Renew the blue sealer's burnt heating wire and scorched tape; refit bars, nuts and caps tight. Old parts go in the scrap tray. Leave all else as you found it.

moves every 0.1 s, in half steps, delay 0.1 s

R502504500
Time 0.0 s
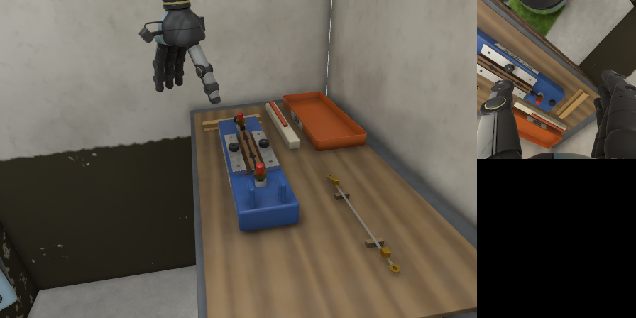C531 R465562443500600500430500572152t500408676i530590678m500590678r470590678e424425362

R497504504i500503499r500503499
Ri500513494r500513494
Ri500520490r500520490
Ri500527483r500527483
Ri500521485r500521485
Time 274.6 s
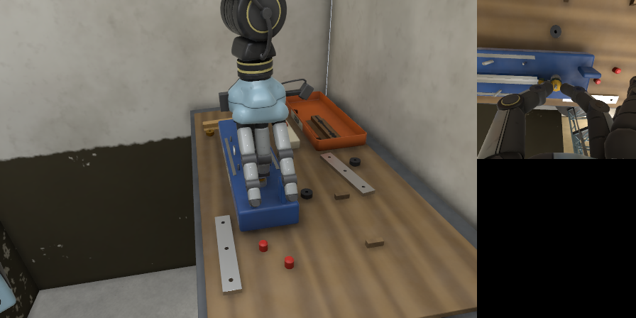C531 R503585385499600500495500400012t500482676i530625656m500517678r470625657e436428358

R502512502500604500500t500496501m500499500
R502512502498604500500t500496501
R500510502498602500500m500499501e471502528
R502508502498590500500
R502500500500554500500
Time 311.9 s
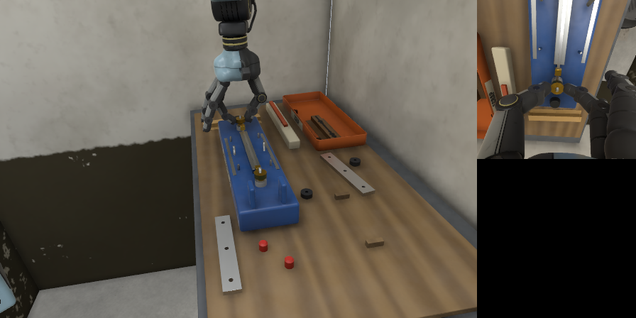C531 R494587452500600500400500499019t500479675i530595677m500522678r470594676e473455360

R502504500500596500500
R502504500500594500500
R500504500500588500500
R500504502500556500500
hold
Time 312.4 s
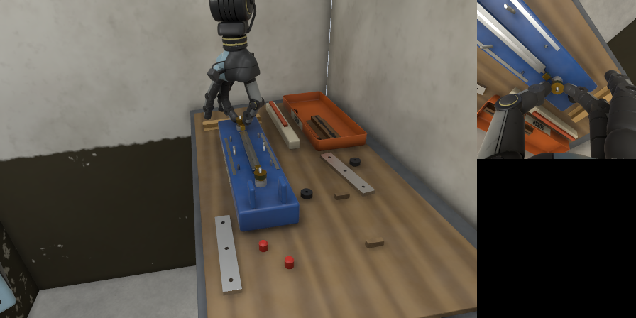C531 R494587452500600501427500569020t500479675i530595677m500522678r470594676e464450366

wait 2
Rt500505498m500493498
Rt500501500m500500501
Rt500499500m500501500
hold
R502506502t500499499m500501499
Rt500499500
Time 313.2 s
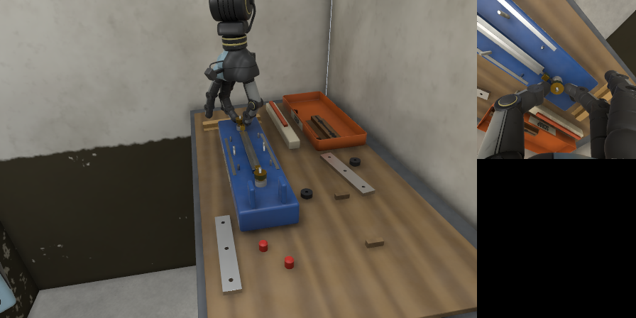C531 R494587452500600501428500569023t500477676i530595677m500524678r470594676e464450366

Rt500498500m500503500
Rt500497500m500502500
R502494500m500501500
R502480500m500499500
R502476502t500498500i500506497r500506497
R502488502i500517491r500518491
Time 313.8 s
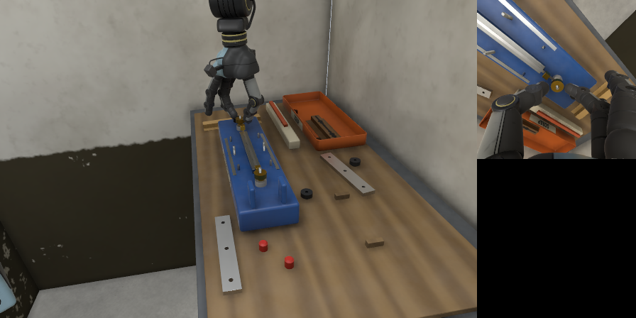C531 R494583452500600501428500569028t500474675i530596676m500525678r470595676e463448365

Ri500519489r500520489
R502504502i500516489r500518488
Ri500512491r500512491
R499504504t500503500i500512491m500497500r500510491
R497504506t500504500m500496500r500506495
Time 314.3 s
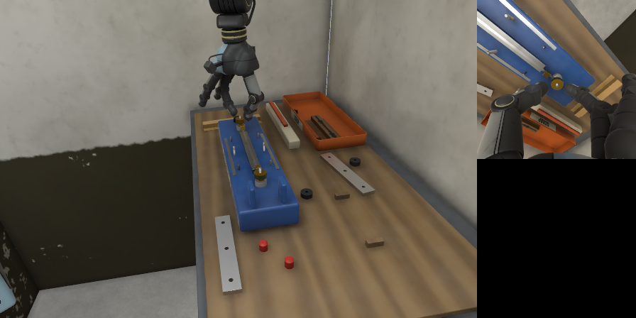C531 R494583452500600501428500569027t500473675i530621660m500524678r470621660e463448365

R497504508m500496500
Rt500504500m500496500
Rt500504500m500496500
Rt500504500m500496500
R500510502t500501500i500501499m500498499
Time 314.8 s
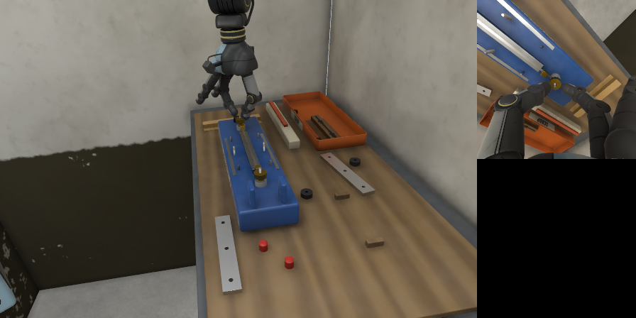C531 R493583453500600501428500569015t500479675i530624658m500518678r470625657e463448365

R500518502t500505499i500499501m500491497r500498502
R502518502500522500500t500501500i500501499m500499500r500500499
R504512503500562500500t500503499i500500499m500495499r500499501
R504512503500590502500i500498501r500498502
R504510503500598502500i500498502r500498501
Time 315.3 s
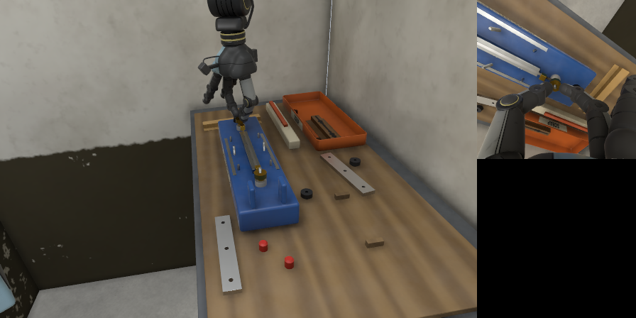C531 R493584453500600501458500591010t500481675i530619662m500515677r470622660e459448369

R504510503500600500500r500498502
R502510502500600500500i500501499r500498502
R502510502500600500500r500495503
R504510501500600502500t500503500r500498501
R502510500500600502500
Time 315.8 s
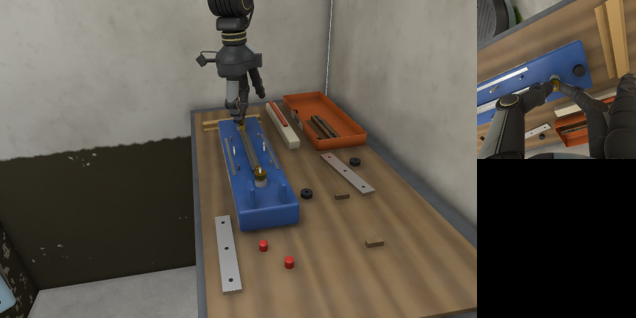C531 R494584453500600500546500589010t500481675i530616665m500514677r470614666e449446376

R502510500500600500500
R502512500500600500500r500505496e461488516
R502512500500600500500t500503499i500503498m500495498e461490514
R502512500500600500500e459490515
R500510502498600500500i500502498r500504497
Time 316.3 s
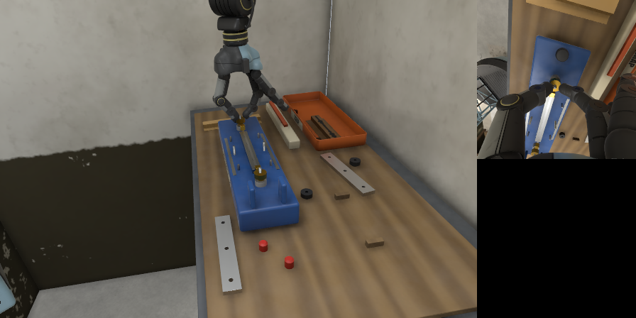C531 R494584452500600500598500517009t500482675i530617664m500514677r470614666e441445382

R500510502500600500500t500504499
R500512500500600500500i500497502m500493498r500502498
R500510500500600500500t500505499i500494504m500493498r500499500
R500510502498600500500t500506498i500493505m500491497r500499501
R500512502498600500500i500493505m500490497r500501499
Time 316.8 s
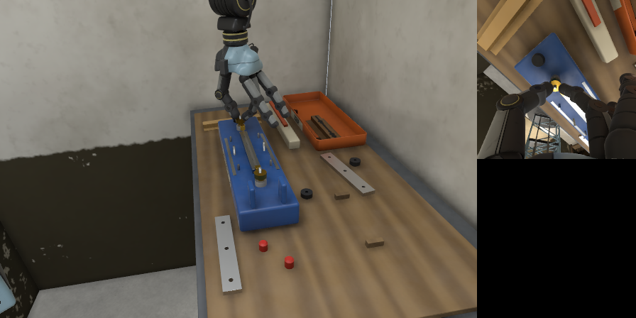C531 R494584452499600500574501432007t500483675i530612667m500513676r470611668e432446389

R500512502500600500500t500506498i500493505m500490496r500501499
R500512502500600500500i500493504m500491497r500499501
R497512504498600500500t500503499m500492497
R497512504498600500500t500502500i500496502m500493498r500500499
R499512504500600500500t500501500i500495503m500494498r500499501
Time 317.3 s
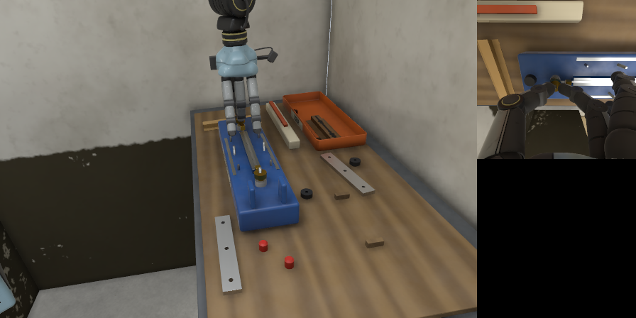C531 R493584452499600500491500400004t500485674i530603673m500513676r470609670e422449396

R499512504500600500500i500494503m500495498r500497502
R499510504500588500500t500500501i500496502m500496499r500495503
R499500504500552500500i500499500r500499501
R501494504t500499501i500501499m500496499
R502496502t500497501i500511494m500503501r500508495
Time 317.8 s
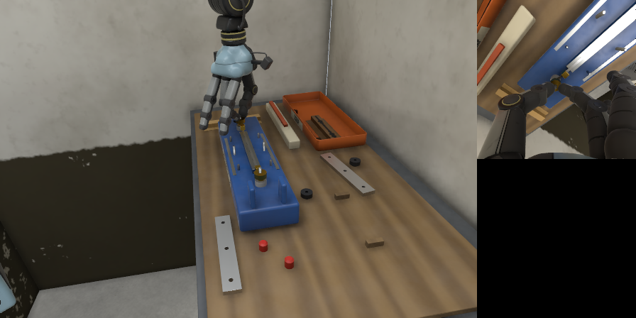C531 R493584452499600500437500422006t500484675i530598675m500513677r470607671e415451400

Rt500497501i500525483m500504501r500517487
Ri500523484
Rm500502501
R502504502500488500500i500506495r500505496
R502504502498452500500
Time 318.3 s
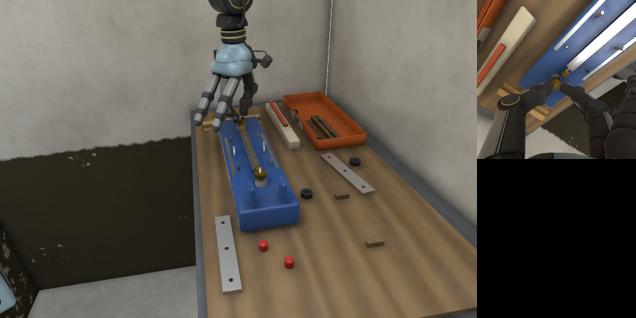C531 R493583452500600500440500420012t500482675i530623658m500517678r470624658e415451400

R504504501498420500500
R504502501500406500500r500501499
R504502503500404500500r500502498
R502502502500404500500
R504504503500402500500
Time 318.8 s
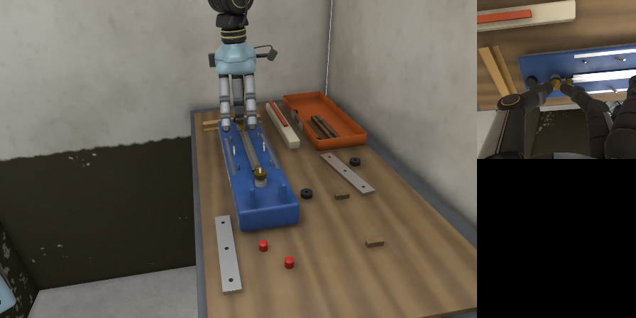C531 R493583452500600500518500402012t500482675i530624657m500517678r470623659e423447394

R504502501500400500500
R504502503500400502500
R503504505500400502500
R503506505500402500500r500503497
R502504502500402500500
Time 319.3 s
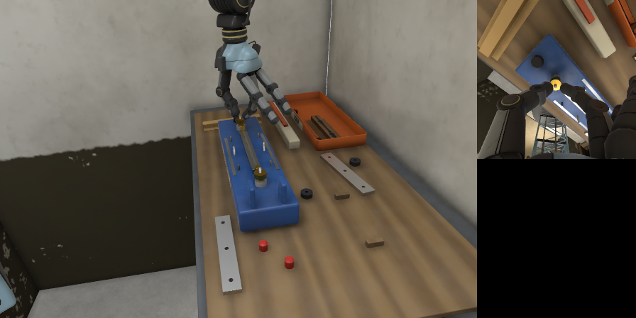C531 R494583452500600500589500455012t500482675i530624657m500517678r470623659e433445387

R502502502500400500500
R503504505500400500500
R501504504500400500500
R499504504500400502500
R500504502500400502500
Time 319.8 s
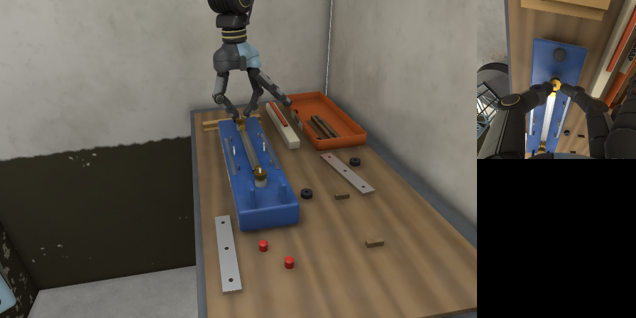C531 R494583453500600500589500545012t500482675i530624657m500517678r470622659e442444380

R502504502500402500500
R500504502500402500500e531492462
R500504502500400500500
R500504502500400500500
R499504504500400500500
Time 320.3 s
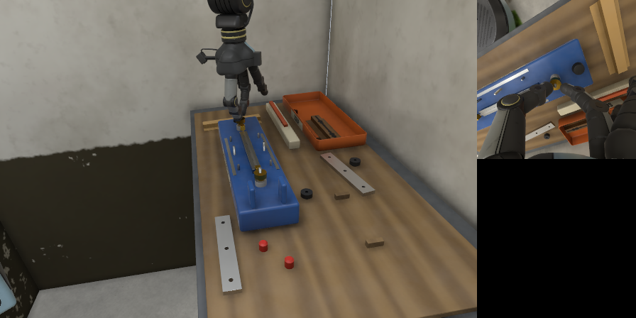C531 R493583453501600500518500598012t500482675i530624657m500517678r470622659e452445373

R500504502498400500500
R500504500498402500500
R500504500500402500500
R500504500500402502500
R502504500500404502500
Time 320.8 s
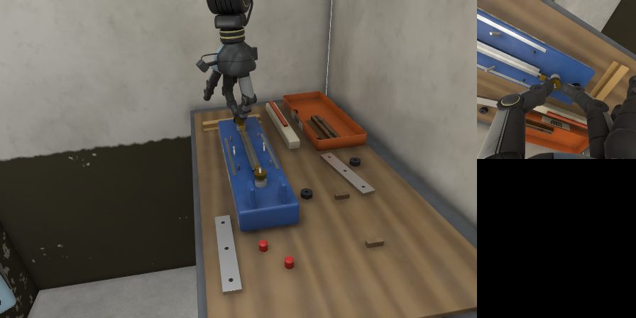C531 R493583453500600500432500574012t500482675i530624657m500517678r470622659e461448366

R500504502500404500500
R500504500500404500500
R500504500500404500500
R502504500500404500500
R500504500500404500500
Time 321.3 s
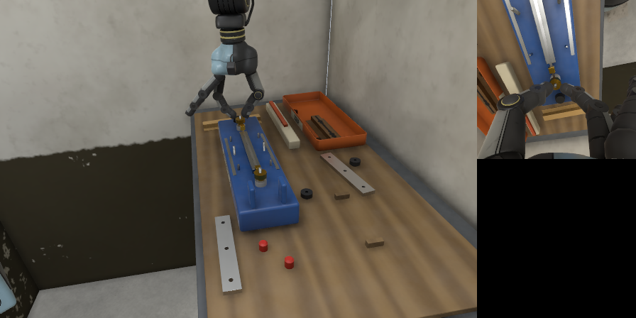C531 R493583452500600500400500493012t500482675i530624657m500517678r470622659e470452360

R502508500500426500500e529510472
R502518502500464500500
R502520502500512500500
R499512504500560500500
R499512504500590502500
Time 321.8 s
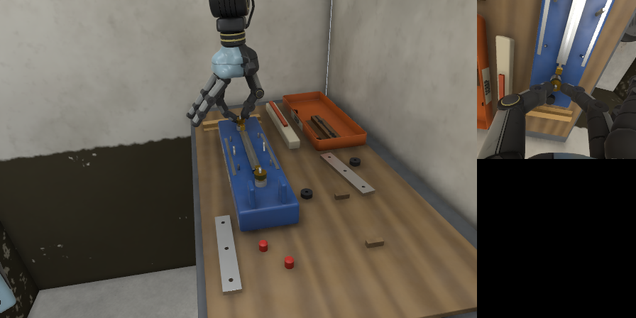C531 R493584452501600501402501478011t500482675i530624657m500517678r470622659e473454359

R501512504500598502500t500499501
R502510502500598502500
R502510502500600502500
R502512502500600502500m500499499
R502512502500600502500t500498501
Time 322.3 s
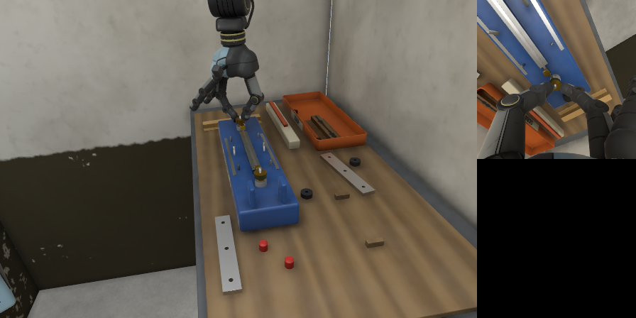C531 R493585453500600501422500562012t500482675i530624657m500517678r470622659e463449366

R500510502500600502500t500498502
R502512502500602502500
R502512502500602502500m500499500
R502512502500602500500
R502512502500604500500
